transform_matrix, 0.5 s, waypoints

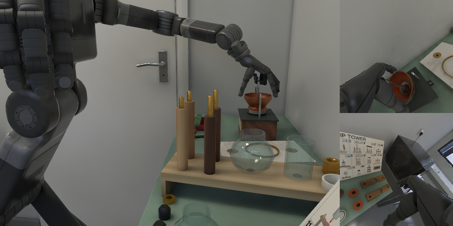R 288 -500 348, 0 0 -100, 50 -87 0, 96, tips 15 -12 123, 21 106 124, 4 106 125, -13 107 122, -28 104 102. L 588 279 166, 0 0 -100, -100 1 0, 96, tips 15 12 123, 24 -106 124, 7 -106 125, -10 -40 65, -22 -39 59. Base. Camera 440 -759 377, -15 95 -26, 99 15 -3
right matrix: 0.865 0.501 -0.003 0.288 0.501 -0.865 0.003 -0.500 -0.001 -0.004 -1.000 0.348; gripper: 0.096; thumb: 0.015 -0.012 0.123; index: 0.021 0.106 0.124; middle: 0.004 0.106 0.125; ring: -0.013 0.107 0.122; little: -0.028 0.104 0.102
left matrix: -0.005 -1.000 -0.002 0.588 -1.000 0.005 0.004 0.279 -0.004 0.002 -1.000 0.166; gripper: 0.096; thumb: 0.015 0.012 0.123; index: 0.024 -0.106 0.124; middle: 0.007 -0.106 0.125; ring: -0.010 -0.040 0.065; little: -0.022 -0.039 0.059
base: 0.000 0.000 0.000

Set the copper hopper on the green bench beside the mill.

left matrix: -0.005 -1.000 0.000 0.588 -1.000 0.005 0.004 0.278 -0.004 0.000 -1.000 0.161; gripper: 0.075; thumb: 0.015 -0.002 0.125; index: 0.024 -0.098 0.126; middle: 0.006 -0.099 0.125; ring: -0.010 -0.040 0.066; little: -0.021 -0.039 0.059
